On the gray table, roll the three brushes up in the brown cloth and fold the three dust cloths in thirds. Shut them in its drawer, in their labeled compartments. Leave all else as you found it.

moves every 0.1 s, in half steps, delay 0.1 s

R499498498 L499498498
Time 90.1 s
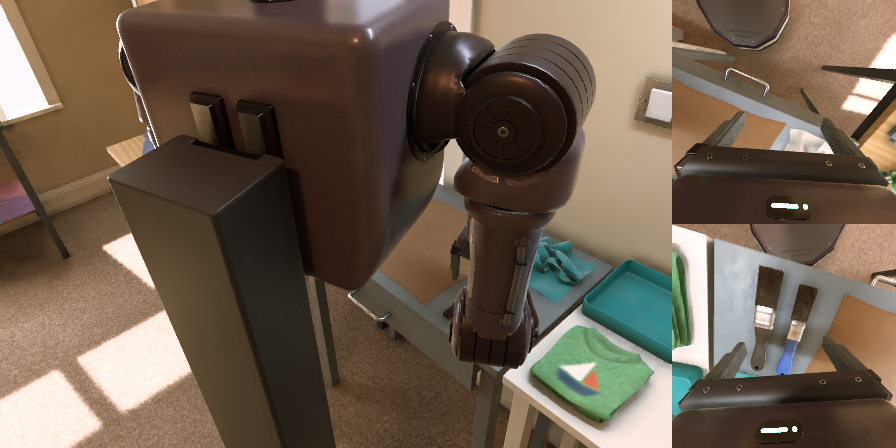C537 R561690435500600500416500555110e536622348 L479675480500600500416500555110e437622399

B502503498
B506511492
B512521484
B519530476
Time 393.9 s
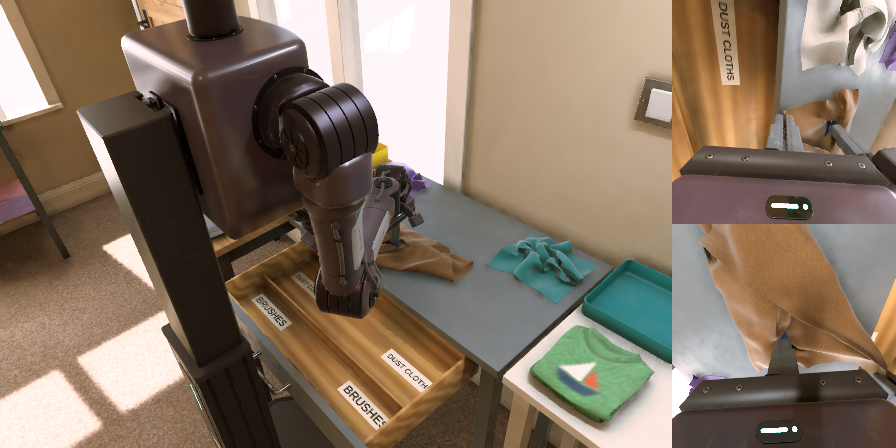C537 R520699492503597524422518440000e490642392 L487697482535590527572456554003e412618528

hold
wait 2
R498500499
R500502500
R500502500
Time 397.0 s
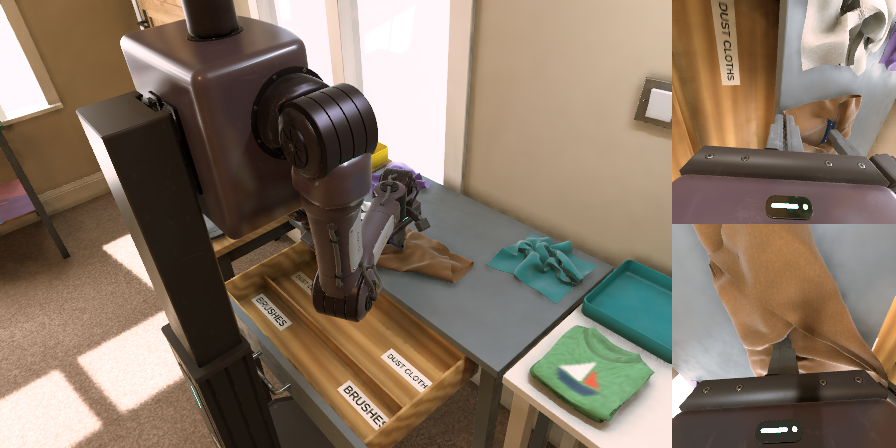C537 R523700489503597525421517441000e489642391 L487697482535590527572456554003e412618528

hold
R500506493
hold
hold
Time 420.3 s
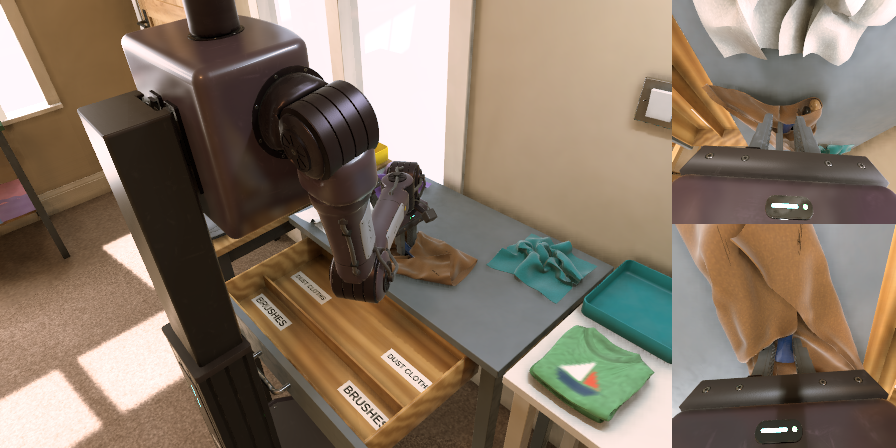C537 R527702485501600500420501440025e497641399 L511692501536585461580494560032e413629515

hold
hold
hold
hold
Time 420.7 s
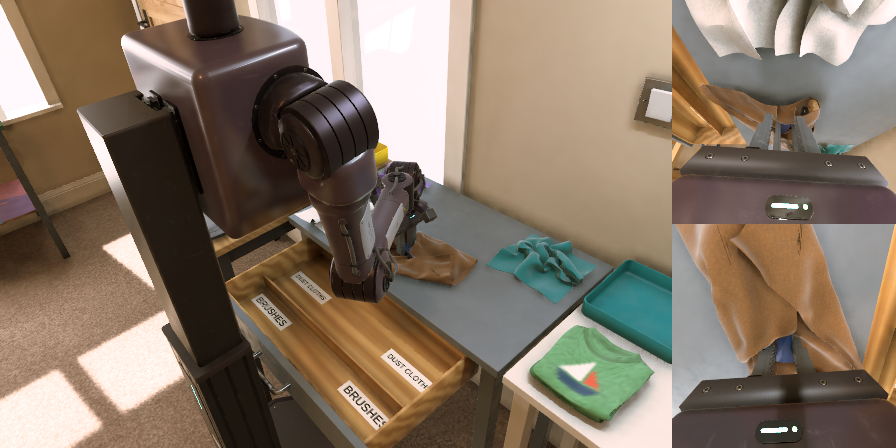C537 R527702485501600500420501440025e497641399 L511692501537584461579493561032e413629515

L500500500
hold
hold
hold
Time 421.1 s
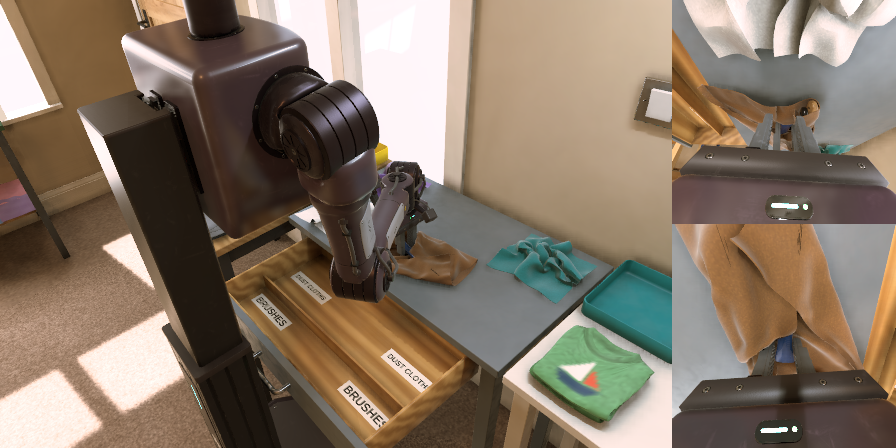C537 R527702485501600500420501440025e497641399 L511692501537585461579493561032e413629515

L500506490500500500496
L501512483499500502500
L500514480
L503514480500502503506
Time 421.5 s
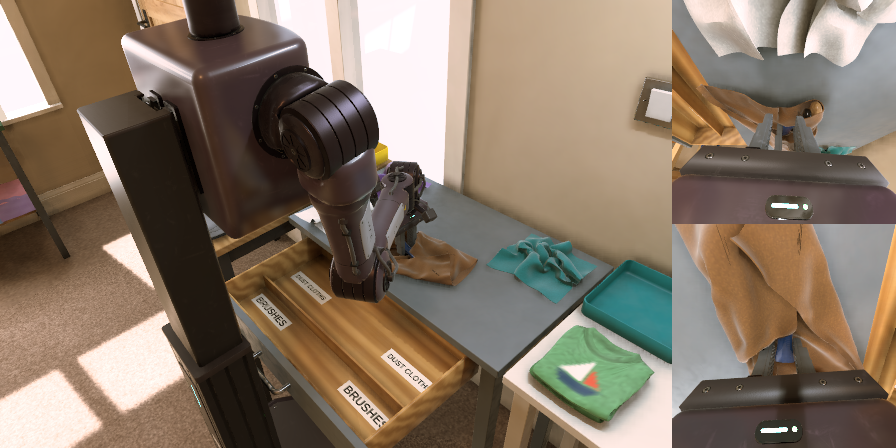C537 R527702485501600500420501440025e497641399 L511694499536585461579494561032e413630514

L503516480
L503516482499500502500
L503518482498500503500
L508520483
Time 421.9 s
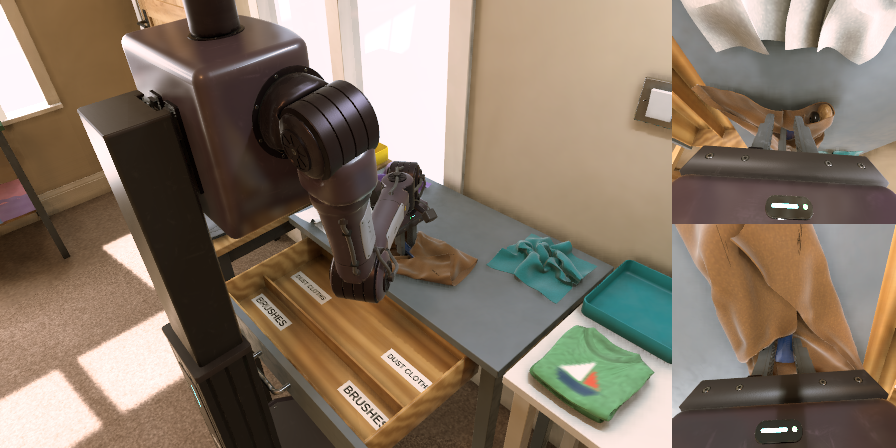C537 R527702485501600500420501440025e497641399 L512698495534585460580496560028e415631513

L508520486499500502500
L508518486
L504512491
R498498499500500500497 L502504494
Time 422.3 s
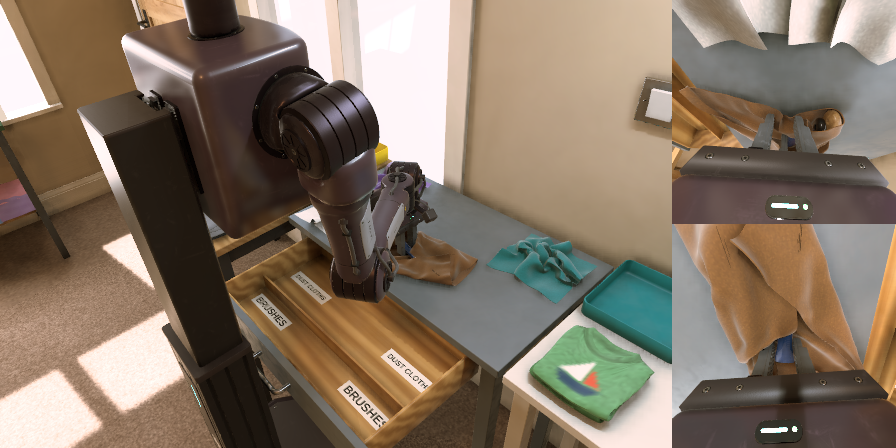C537 R527703485501600500420501440025e497641399 L513702493533585459580498560028e417632511

L501498496500500500500
L501498496
hold
hold
hold
L501498496500500500495
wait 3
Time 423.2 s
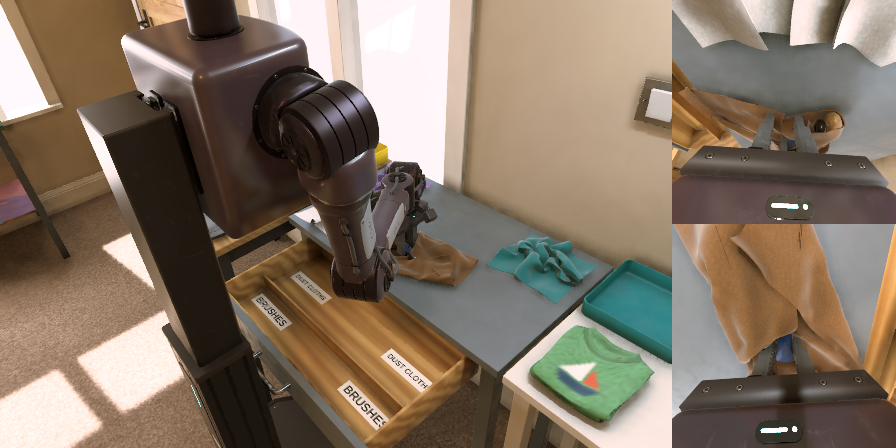C537 R527703485501600500420501440025e497641399 L513703493533585459580498561028e418632511

hold
L501498496500502500495
hold
L500498497500500500495
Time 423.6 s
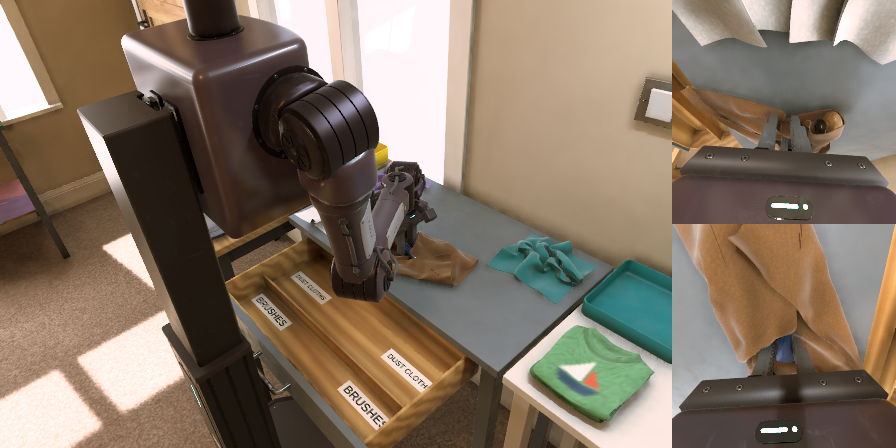C537 R527702485501600500420501440025e497641399 L514702493533585459580498560018e418632511

hold
L498498499500500500496
hold
L500498500501500498497
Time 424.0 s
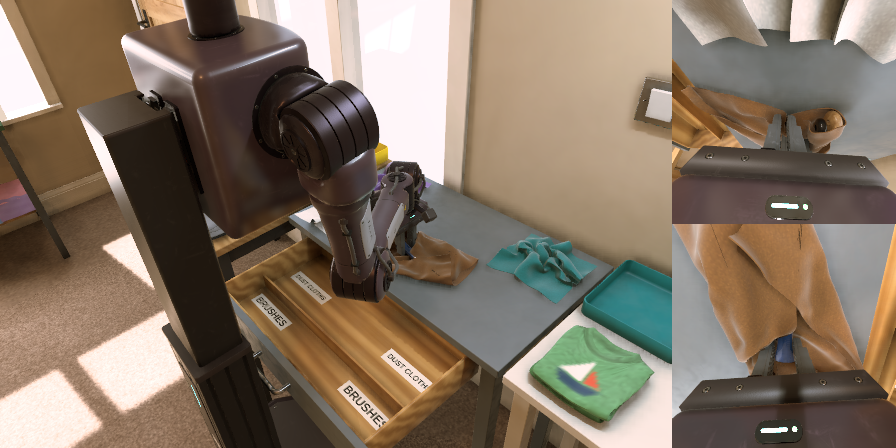C537 R527702485501600500420501440025e497641399 L514702493533585459580498560008e418632511

hold
L500500497500500500497
hold
hold
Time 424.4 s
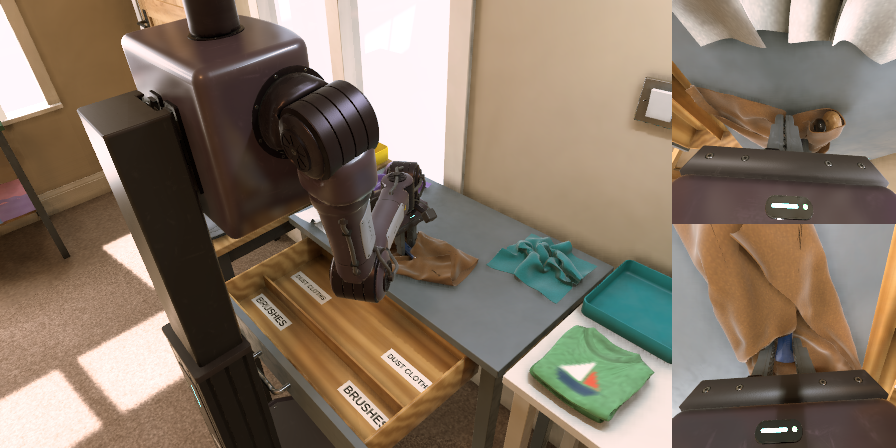C537 R527702485501600500420501440025e497641399 L514702493533585459580498560002e418632511

L500498497500500500504
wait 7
L498500499
L497498500
L496498505
L496498505
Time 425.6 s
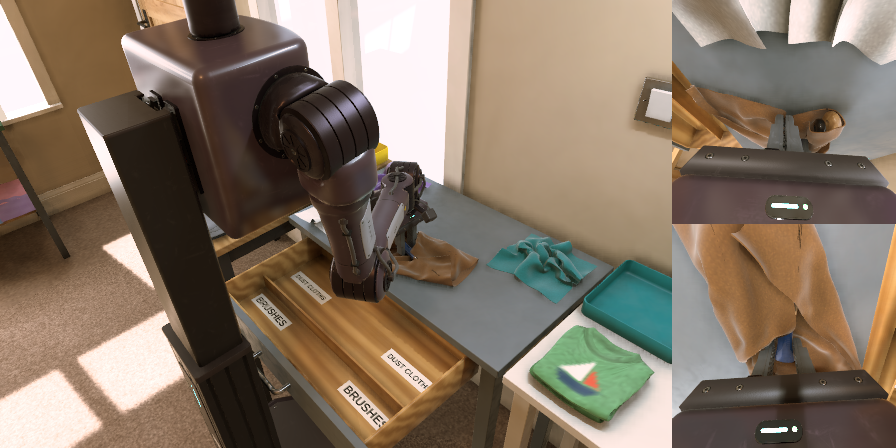C537 R527702485501600500420501440025e497641399 L513702493533585459580498560002e417632511

L496498505
L498498503
L498498503
L498498503
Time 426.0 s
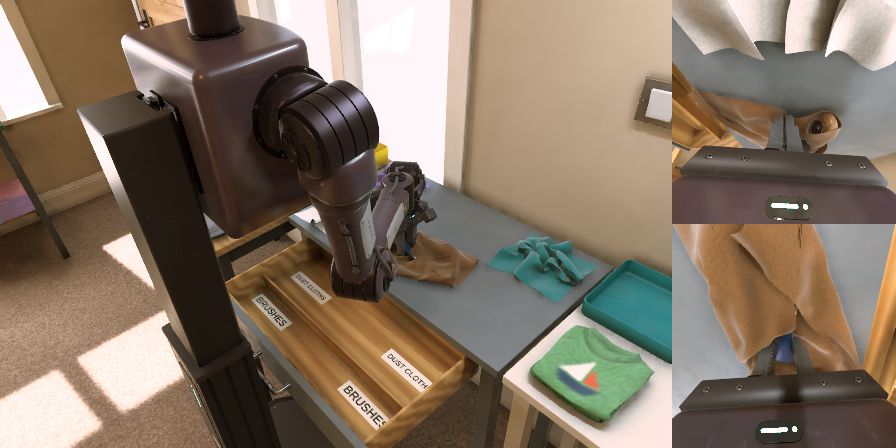C537 R527702485501600500420501440025e497641399 L513702495533585459580498560002e417632512

L496498505
L496496505
L496496505
L498498503
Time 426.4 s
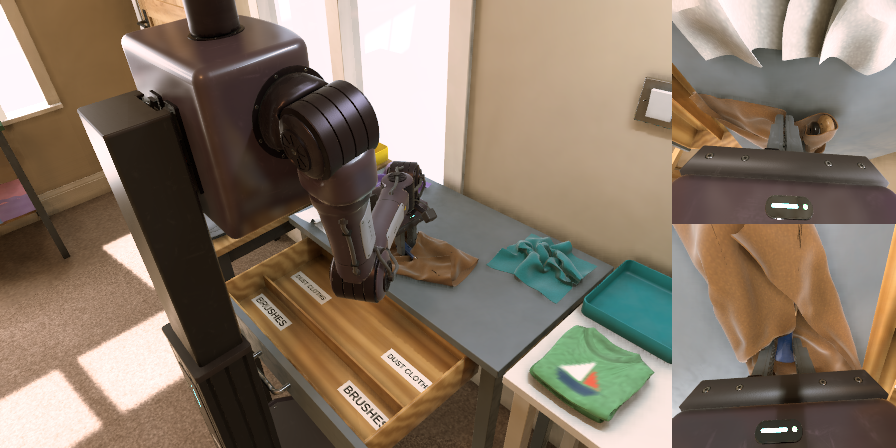C537 R527702485501600500420501440025e497641399 L512702496533585459580498560002e417631512

L498498503
L496498505
L495498504
hold
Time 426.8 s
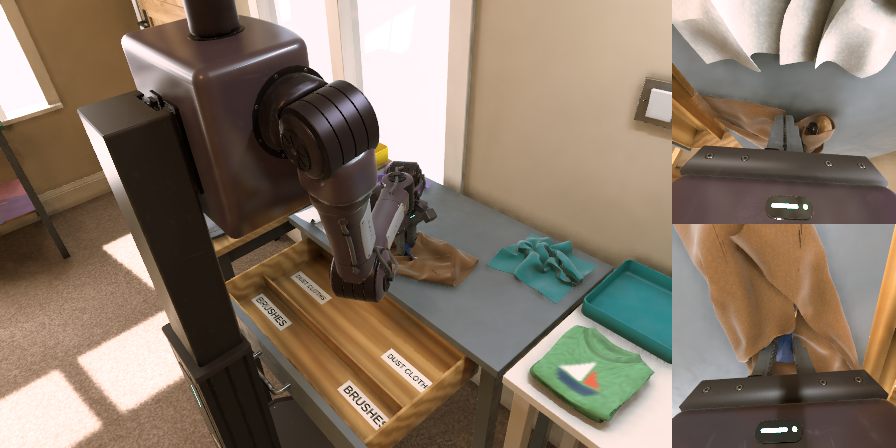C537 R527702485501600500420501440025e497641399 L512702497533585459580498560002e416631513

hold
hold
hold
hold
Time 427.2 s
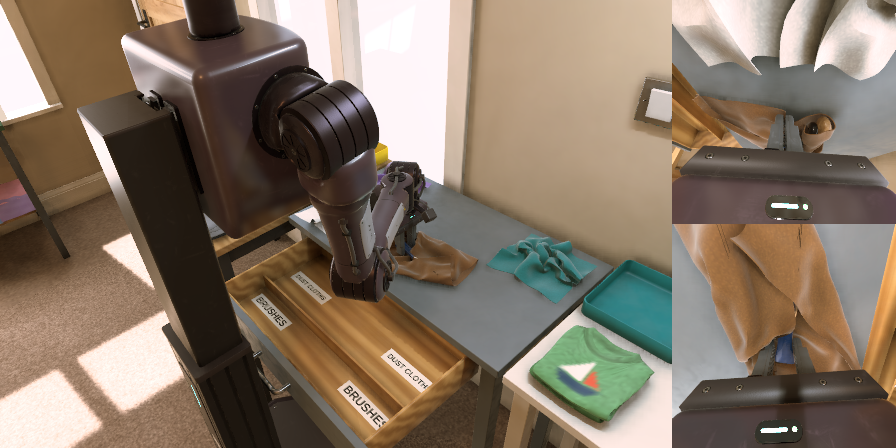C537 R527702485501600500420501440025e497641399 L512702497533585459580498560002e416631513

hold
L499498502
L498498503
L498498503
L496498502
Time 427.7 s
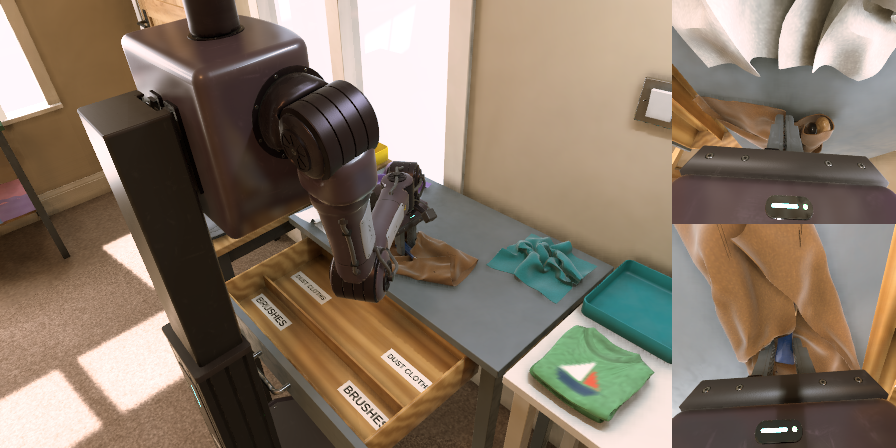C537 R527702485501600500420501440025e497641399 L511701498533585459580498560002e416631513

L496498502
L496498502
L496500505
L496500505500498503500
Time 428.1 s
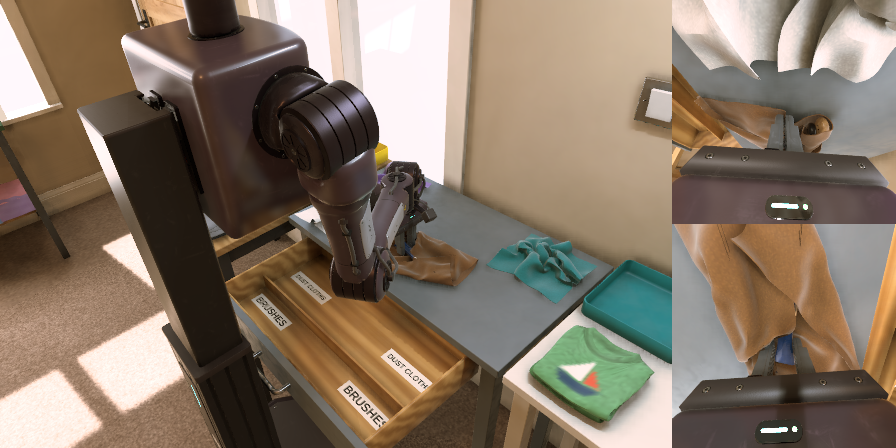C537 R527702485501600500420501440025e497641399 L511701498533585458580498560002e416631513

L498498503
L496498502
L495498504
hold
